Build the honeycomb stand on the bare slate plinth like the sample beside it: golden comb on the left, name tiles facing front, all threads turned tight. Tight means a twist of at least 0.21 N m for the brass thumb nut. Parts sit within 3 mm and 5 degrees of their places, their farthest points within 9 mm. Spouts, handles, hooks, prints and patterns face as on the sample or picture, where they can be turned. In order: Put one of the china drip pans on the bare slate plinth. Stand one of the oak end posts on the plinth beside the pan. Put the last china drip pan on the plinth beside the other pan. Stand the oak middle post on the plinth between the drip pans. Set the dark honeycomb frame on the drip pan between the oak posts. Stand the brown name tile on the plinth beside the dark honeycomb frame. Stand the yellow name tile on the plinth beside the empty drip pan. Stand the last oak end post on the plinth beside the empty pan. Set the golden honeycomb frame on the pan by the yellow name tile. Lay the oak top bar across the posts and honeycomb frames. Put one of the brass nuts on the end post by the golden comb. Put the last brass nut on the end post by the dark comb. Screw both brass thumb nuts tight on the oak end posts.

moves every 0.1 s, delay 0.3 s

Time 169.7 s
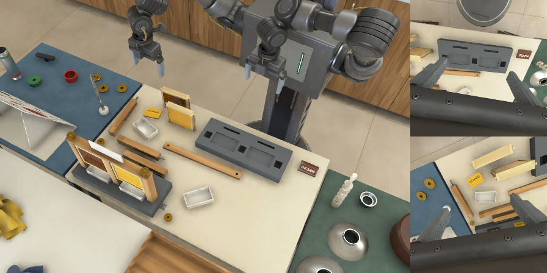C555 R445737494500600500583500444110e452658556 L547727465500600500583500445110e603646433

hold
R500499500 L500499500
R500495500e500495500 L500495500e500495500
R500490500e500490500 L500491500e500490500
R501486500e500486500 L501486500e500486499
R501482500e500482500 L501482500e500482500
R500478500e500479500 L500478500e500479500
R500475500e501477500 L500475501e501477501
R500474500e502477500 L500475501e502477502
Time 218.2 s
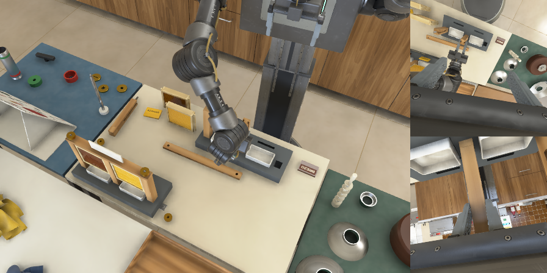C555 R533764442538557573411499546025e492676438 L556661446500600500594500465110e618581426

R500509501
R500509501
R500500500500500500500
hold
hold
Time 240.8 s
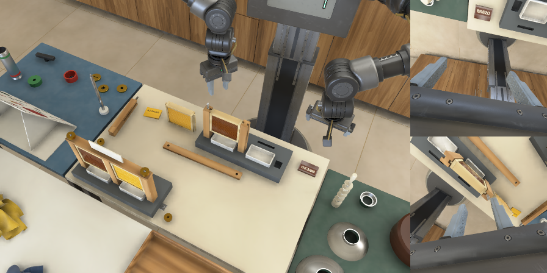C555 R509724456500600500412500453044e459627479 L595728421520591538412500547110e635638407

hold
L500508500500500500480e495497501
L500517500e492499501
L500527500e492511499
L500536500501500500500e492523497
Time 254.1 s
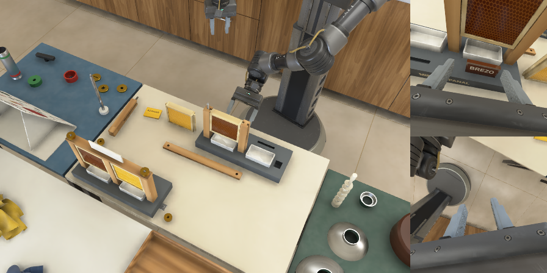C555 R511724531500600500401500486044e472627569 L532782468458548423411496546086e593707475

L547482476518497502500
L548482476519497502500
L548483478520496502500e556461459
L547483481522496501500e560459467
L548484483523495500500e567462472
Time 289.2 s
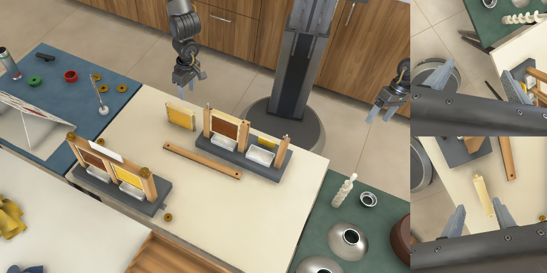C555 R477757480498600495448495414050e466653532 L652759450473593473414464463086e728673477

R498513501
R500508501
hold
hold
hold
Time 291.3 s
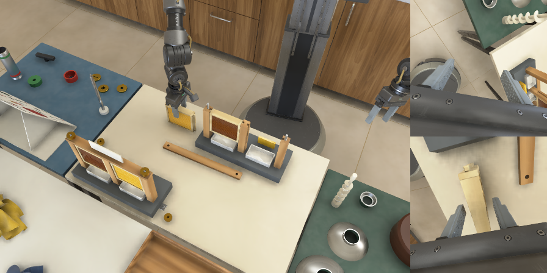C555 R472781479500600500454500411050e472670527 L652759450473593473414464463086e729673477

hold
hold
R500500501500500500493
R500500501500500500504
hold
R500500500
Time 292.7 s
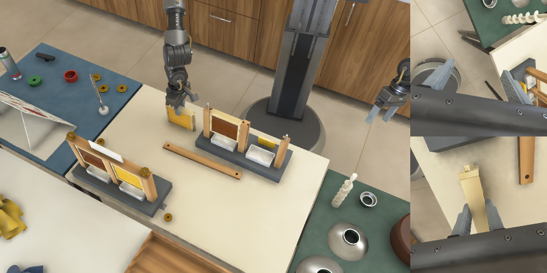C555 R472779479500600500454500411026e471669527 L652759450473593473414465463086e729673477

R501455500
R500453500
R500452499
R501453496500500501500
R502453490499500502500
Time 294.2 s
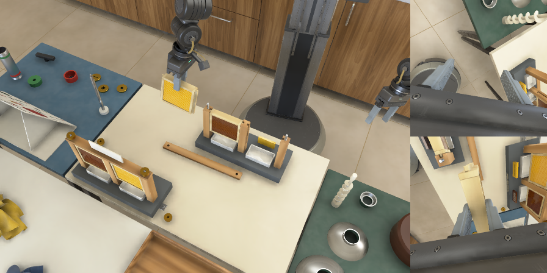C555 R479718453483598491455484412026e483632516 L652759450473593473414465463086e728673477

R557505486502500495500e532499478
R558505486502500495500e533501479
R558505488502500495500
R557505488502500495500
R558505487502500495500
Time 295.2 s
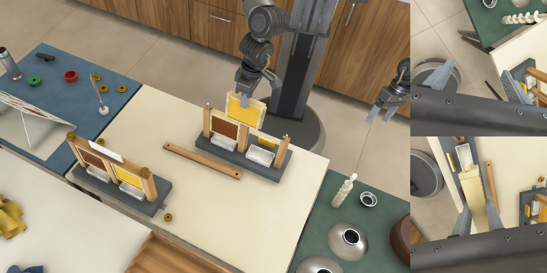C555 R537721437496600498454496411026e521637495 L652759450473593473414465463086e728673477

R510510498
R504508500
R500504500
hold
hold
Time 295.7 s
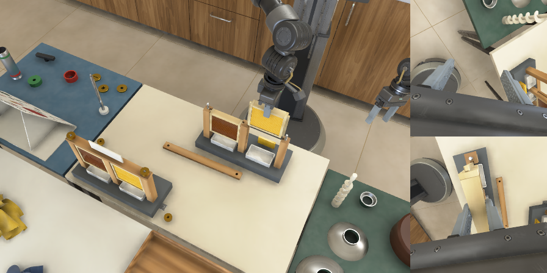C555 R550728435500600500454500411026e531642492 L652759450473593473414464463086e728672477

hold
R501499501500500501500
R502501500501500503500
R502502500502500503500
R502502500
R501502500
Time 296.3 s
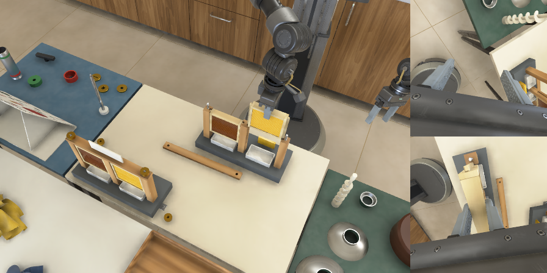C555 R550729435499600500454500411026e533643491 L652759450473593473414464463086e728672477

R500502501
R500501501
hold
R501500500
hold
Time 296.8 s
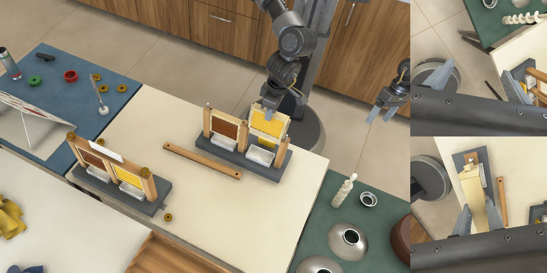C555 R551730434497600502454500411026e536645491 L652759450473593473414464463086e728673477

R500500501499500499500
R499501501499500498500
R498502501499500498500
R498503501499500498500
R499502501
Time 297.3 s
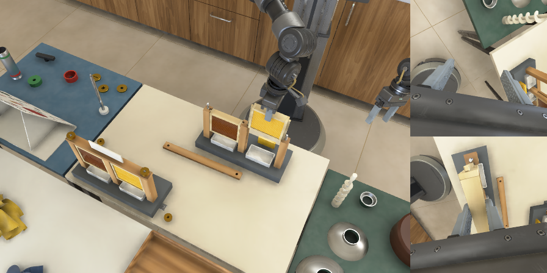C555 R551731434498600501454500411026e534645491 L652759450473593473414464463086e728673477

hold
R500499501
hold
hold
hold
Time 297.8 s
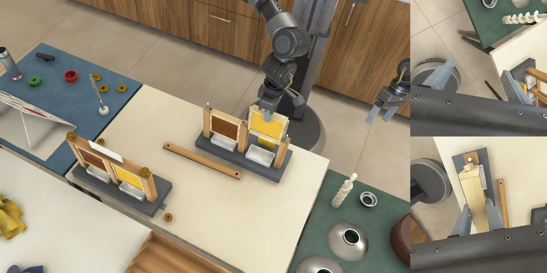C555 R550732435500600500454500411026e532646491 L652759450473593473414464463086e728673477

hold
R500499501
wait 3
R499503501
R500508501
R500514500
R500519500
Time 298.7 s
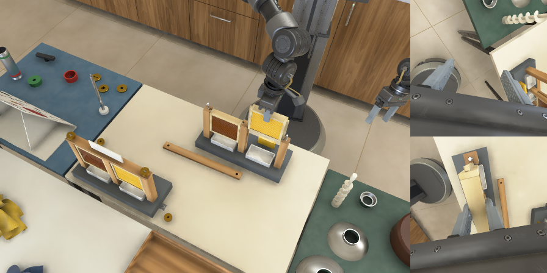C555 R550733435500600500454500411026e531646491 L652759450473593473414464463086e728672477

R500523500
R500525501
R500525501
R500525501
R500524500
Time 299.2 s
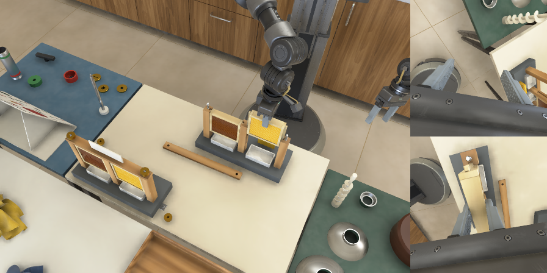C555 R550743435500600500454500411026e533654491 L652759450473593473414464463086e728672477

R500522500
R500517500
R500510501
R500504501
hold
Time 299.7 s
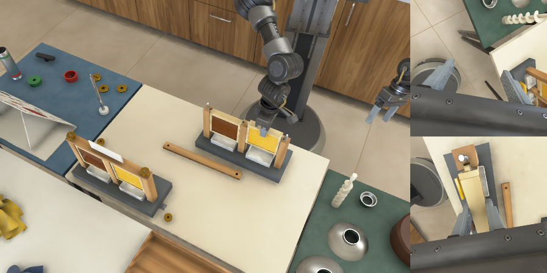C555 R550756435500600500454501411026e536663491 L652759450473593473414464463086e728672477

hold
hold
R500499500
R500501500
R500502500
R500502500
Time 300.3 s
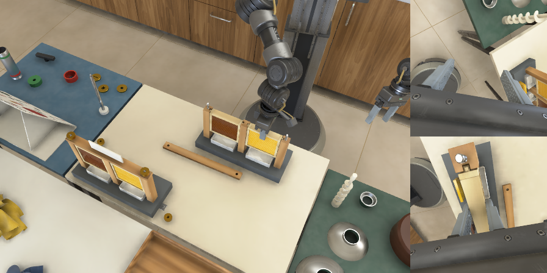C555 R550758435500600500454500411026e537664491 L652759450473593473414464463086e728673477

R500501500
R500501501
hold
R500499500
hold
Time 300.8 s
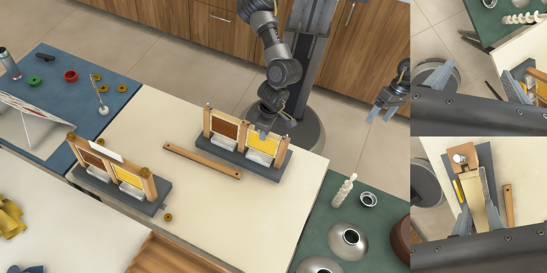C555 R550759435500600500454500411026e537665491 L652759450473593473414464463086e728672477

hold
hold
hold
hold
R500500501500500500518 L500495498501498500500
R500499501 L500489495502494500500
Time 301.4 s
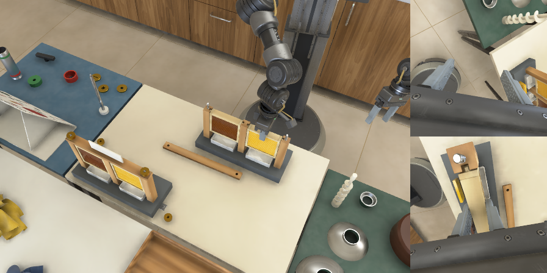C555 R550759435500600500454500411026e537665491 L652759450473593473414464463086e728673477

R500496501 L499482491503490500500
R500491500 L501478489505487500500
R500486500 L505477487506484501500
R501481499 L509478486506481501500
R503478499 L513482487506481500500
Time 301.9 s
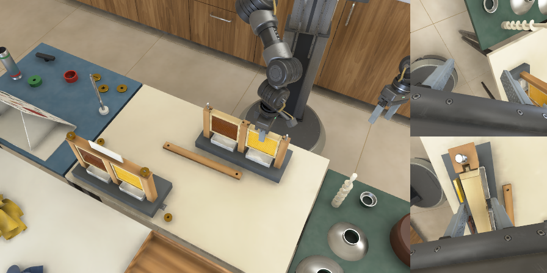C555 R550757435500600500454500411044e536663491 L652752447476594474420466450086e727668475

R505479499 L513487490505484500500
R504484499 L512493493503488500500
R503490499 L509497496502491500500
R501495499 L505499498
hold
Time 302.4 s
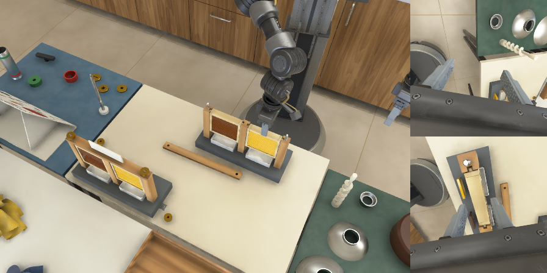C555 R552747434500600500454500411044e535656490 L658744441482596477439471426086e727663474

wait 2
L500499500
B501500499
B507500493
R500500500 B518500482
B532499470
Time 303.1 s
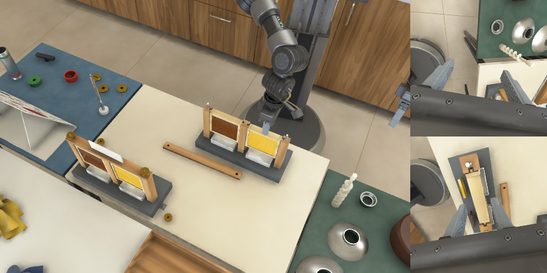C555 R552746434500600500454500411044e536655490 L660743440483596477442472423086e727662474

R496503496 L495503495501500499500 B543498459
B552498452
R495503497 B556498449
B558497447
B555497447
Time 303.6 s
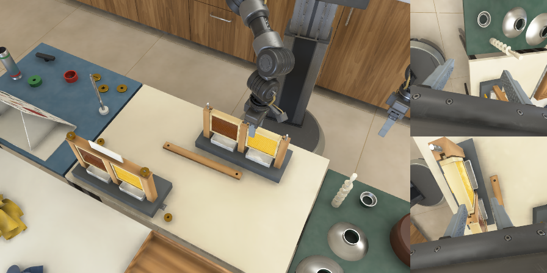C555 R533746427500600500445500417044e519655483 L640743422481596479435472430086e706662444

B550498453
B540498463
B531499471
R503498502 B518499484
R505497502 L505498503
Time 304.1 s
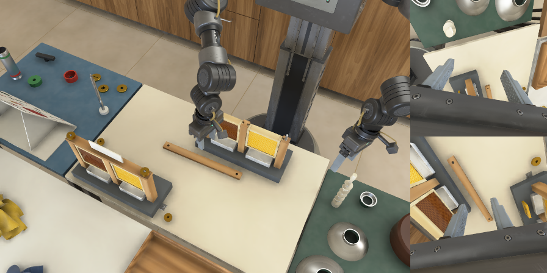C555 R493746417501600500430501428044e492655476 L598744392478596483423473443086e669662403

hold
hold
hold
hold
hold
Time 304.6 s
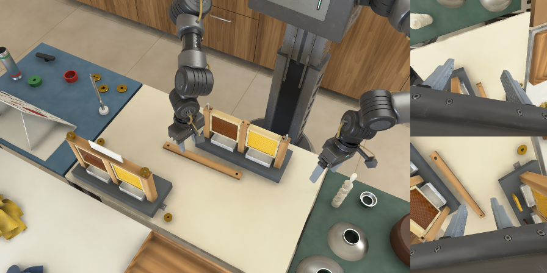C555 R486746416500600500427500431044e489655475 L590743387477596484420472446086e664662397

hold
hold
hold
hold
R496506503500497500497
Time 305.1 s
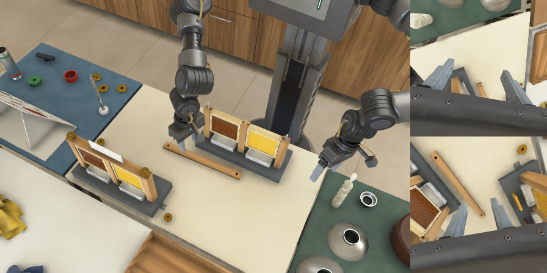C555 R485746416500600500427501431044e488655475 L589744387478596484420473446086e663662397

R494513506500494501500
R495520512499491501500
R498524517499489501500
R504529524499487500500
R510534528500486500500
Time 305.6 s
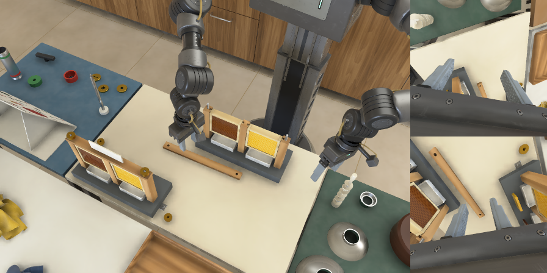C555 R484750418499600500432500427041e485657477 L589744387477596484420472446086e663662397

R515534527501487500500
R517531524501490499500
R516526519500493499500
R512522514500496499500
R507515508
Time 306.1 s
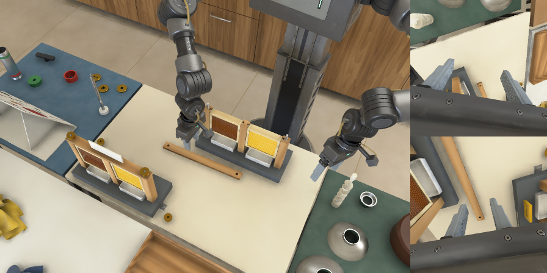C555 R488766431499600500450499413041e476664482 L589743387477596484420472446086e664662397

R503510503500499500500
R501504500
R500501500
hold
hold
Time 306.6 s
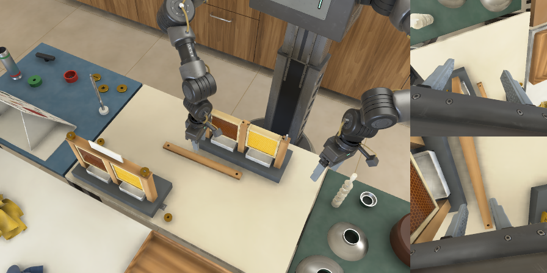C555 R493775436500600500455500410041e476669483 L589743387477596484420472446086e663662397

R500504500
R500509500
R501516500
R501522499
R502527499500499500500
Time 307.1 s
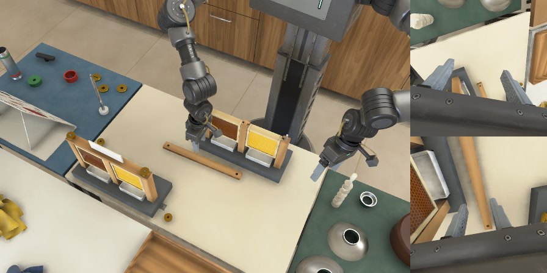C555 R493777436500600500456500410041e476670483 L589743387477596484420472446086e663662397

R502528499
R501529500
R501529499500500500500
R501527499
R502523499e516525502
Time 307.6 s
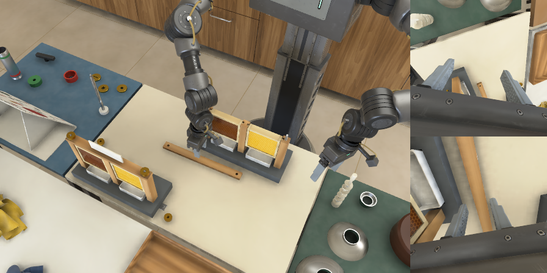C555 R493789435500600500456500410041e483681482 L589744387477596484420472446086e663662397

R501518500
R501513500500499500500
hold
R500501500500500500500
hold
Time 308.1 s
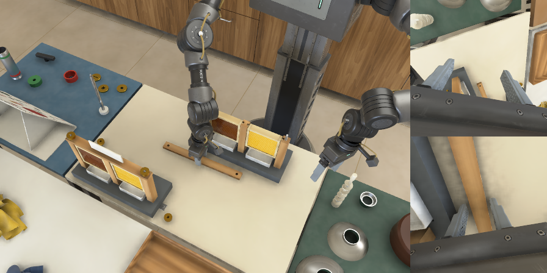C555 R494802435500600501456501410041e491692482 L589744387477596484420472446086e663662397

R500500501500500500460
hold
hold
R499500500
hold
hold
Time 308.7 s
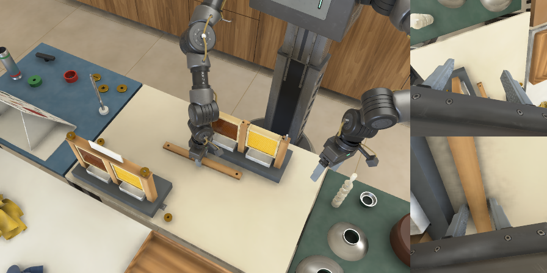C555 R494803435500600501457501410030e491693482 L589744387477596484420472446086e663662397

hold
R500496500
R500491500
R500485499
R501479498
R502471494500499500500
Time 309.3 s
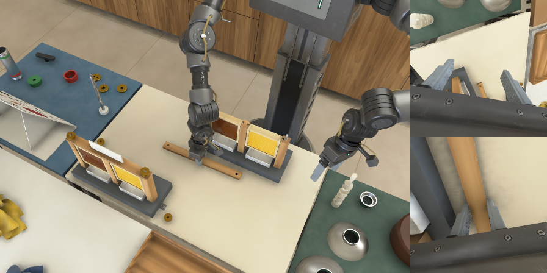C555 R494802435500600501457501410029e490691482 L589744387477596484420472446086e663662397

R502464489499497500500
R504459483499496500500
R506456478499495500500
R508454473499493500500
R508451470498493500500
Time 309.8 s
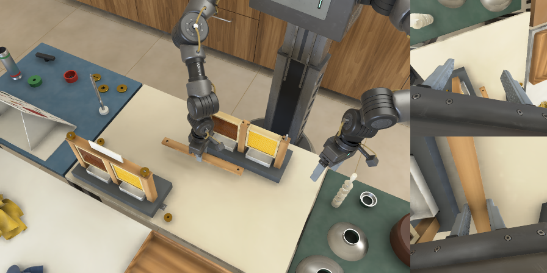C555 R495787432500600499459499409029e485679480 L589744387477596484420472446086e663662397

R508450469498493500500
R508451470498493500500
R512456479498495500500
R516462489499497500500
R522468503500500500500
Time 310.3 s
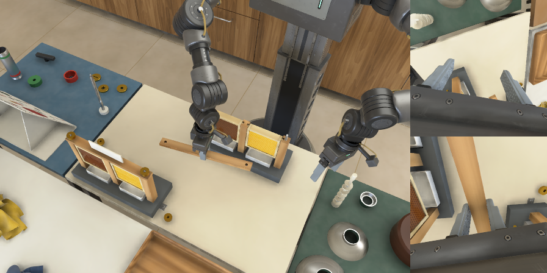C555 R499762417500600496471497404029e492662473 L589744387477596484420472446086e663662397

R526474516501503500500
R531480529501506500500
R535485538502508499500
R538488542503508499500
R538489542503508499500e494487504
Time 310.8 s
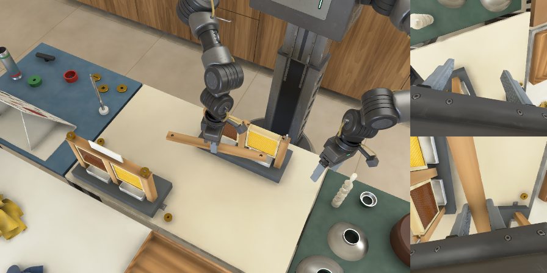C555 R510744417500600495471496404029e490650474 L589744387477596484420472446086e663662397

R534494538503508499500e500489501
R528499532503507500500
R521505524502505500500
R514509517501504500500
R507510508
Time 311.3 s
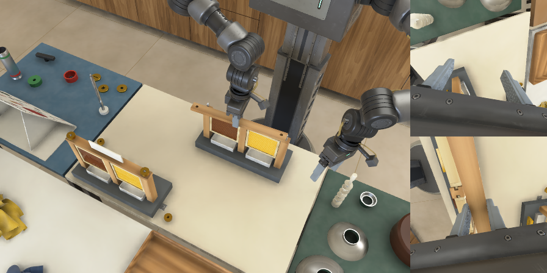C555 R528739438500600499458499409029e487645476 L589743387477596484420472446086e663662397

R502509503
R501505501
hold
hold
hold
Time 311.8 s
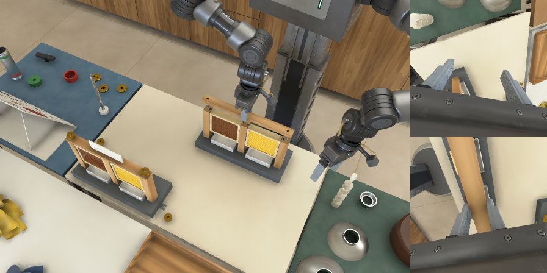C555 R534743444500600500454500411029e488649475 L589744387477596484420472446086e663662397

R499501500
R499504499
R500505499
R500504500
R500503501
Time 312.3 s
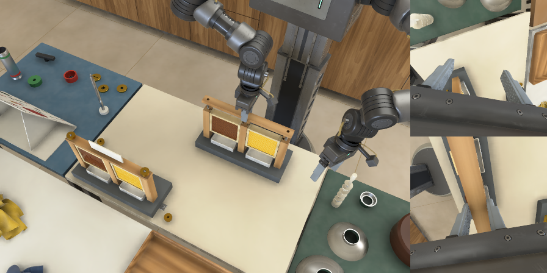C555 R534744443500600500454500411029e488649475 L589744387477596484420472446086e663662397

R500503501
R500503500
R500504500
R500505500
R500505500
